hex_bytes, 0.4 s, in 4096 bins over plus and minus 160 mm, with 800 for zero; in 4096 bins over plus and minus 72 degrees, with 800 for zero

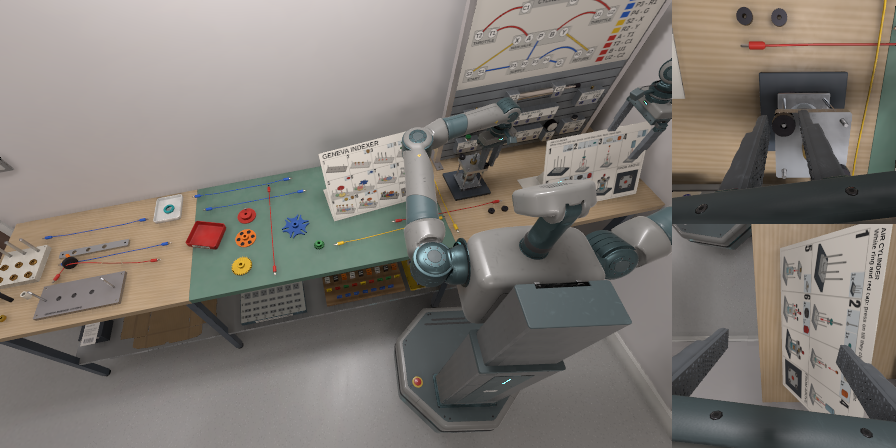R 900 845 880, 0 100 0, -2 0 100, 128. L 530 1035 992, 0 100 0, -95 0 -32, 34. Base. Camera 1192, -7 82 57, 100 8 0

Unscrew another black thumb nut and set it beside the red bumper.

8008008008008008000008008008008007FDC72BB1800800800
